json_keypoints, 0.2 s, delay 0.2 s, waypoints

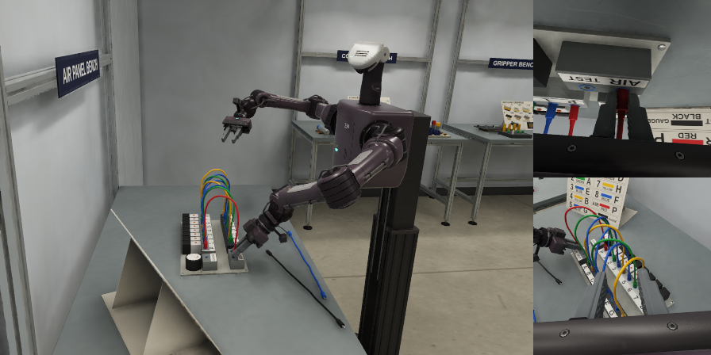R 497 -309 346, 44 76 -47, 87 -50 0, 33. L 516 117 59, 71 0 -71, 0 100 0, 11. Base. Camera 705 1451 742, -20 -93 -30, -98 19 5
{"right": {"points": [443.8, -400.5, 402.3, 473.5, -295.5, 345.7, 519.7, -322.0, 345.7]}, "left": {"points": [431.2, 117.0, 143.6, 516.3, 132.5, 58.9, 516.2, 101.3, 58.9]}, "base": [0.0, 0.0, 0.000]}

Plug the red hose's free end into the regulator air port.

{"right": {"points": [445.1, -400.5, 402.9, 474.6, -295.5, 346.2, 520.7, -322.1, 345.9]}, "left": {"points": [432.7, 117.4, 141.0, 516.3, 126.9, 54.9, 516.2, 106.9, 54.9]}, "base": [0.0, 0.1, 0.000]}
